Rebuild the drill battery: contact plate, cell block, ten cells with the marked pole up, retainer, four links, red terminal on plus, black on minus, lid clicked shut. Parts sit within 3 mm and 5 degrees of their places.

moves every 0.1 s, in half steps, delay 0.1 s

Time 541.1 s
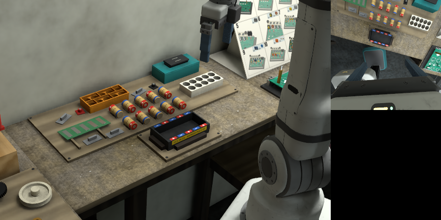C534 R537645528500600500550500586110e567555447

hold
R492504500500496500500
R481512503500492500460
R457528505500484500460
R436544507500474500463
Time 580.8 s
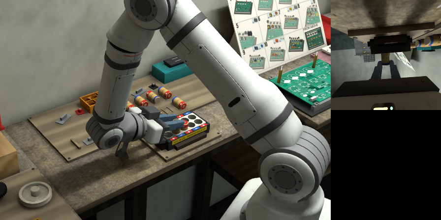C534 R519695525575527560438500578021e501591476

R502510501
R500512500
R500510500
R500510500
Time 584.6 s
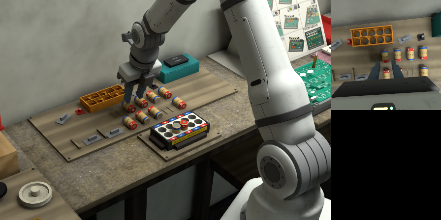C534 R487700555484597520578500562032e534577491

hold
R501512498
R499526498
R499540498502500501500
R499544498
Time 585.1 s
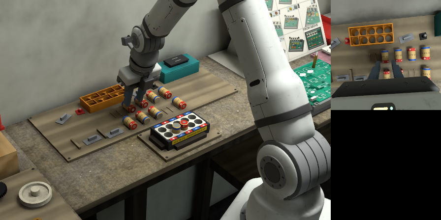C534 R487703555484597520578500562032e533578492

R501536498
R500522500
hold
R500502500
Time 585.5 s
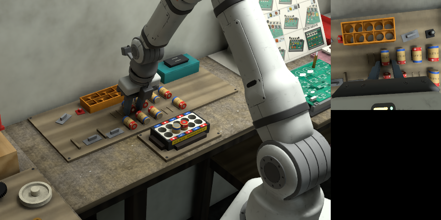C534 R487710554484597521578500562032e530581495

hold
R500500500500500500479
hold
hold
hold
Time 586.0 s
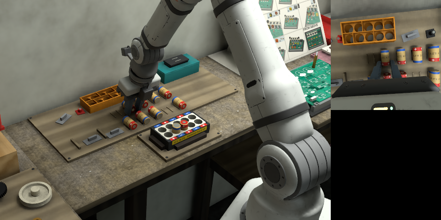C534 R486710555484597521578500562022e530581495

hold
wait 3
R500492500
R500484500
R503472497497494495500
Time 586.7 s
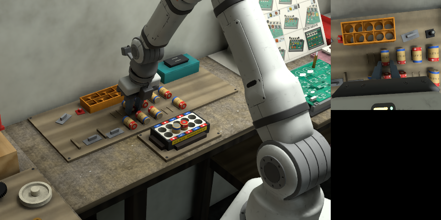C534 R486709555484597520578500562021e530581495

R505466491494488490500
R511462482491478481500
R516462473487470471500
R521466469483462464500
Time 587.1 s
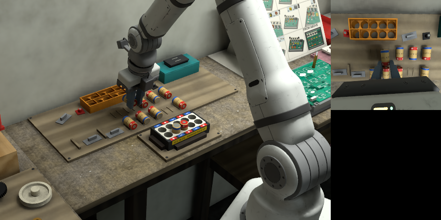C534 R488702552491599514570496571021e532578492

R527470464483456458500
R531474463482454453500
R531474463485454450500
R531476463487454451500
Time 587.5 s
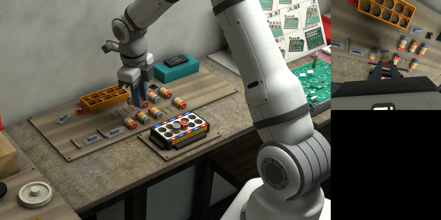C534 R494696545519598504542488590021e529578489

R531478463489454449500
R532480461492456448500
R530480461494456446500
R530480461496456447500
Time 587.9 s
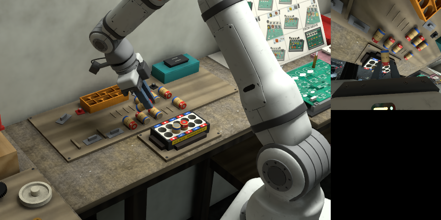C534 R500691537551585509506486599021e522579486

R532482461498456448500
R532486461503458447500
R530486461506458448500
R529488463508458448500
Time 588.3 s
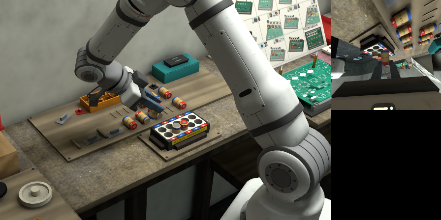C534 R507688529574561529470490595021e514581479

R529490464512460451500
R523500469511464460500
R518510474511472468500
R513518483506482479500
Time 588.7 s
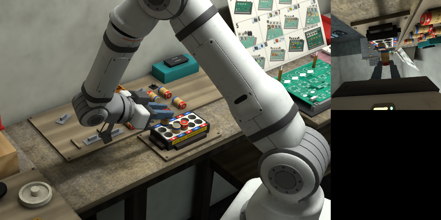C534 R512687522577533555443497582021e506584473

R507522491503490488500
R503520497
R501516498
R500508500500500500500
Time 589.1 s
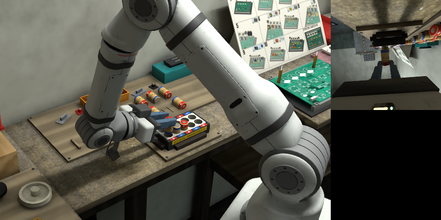C534 R513691521575526561437500578021e500589472

hold
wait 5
R502502501
R502504501499500502500
R502506501
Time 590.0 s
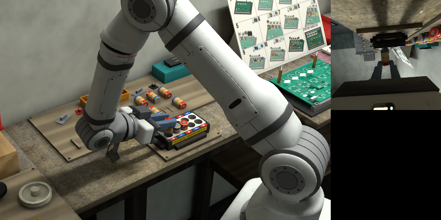C534 R514692521575526561437500578021e500590472

R500508500
R500510500
R500510500
R500510500
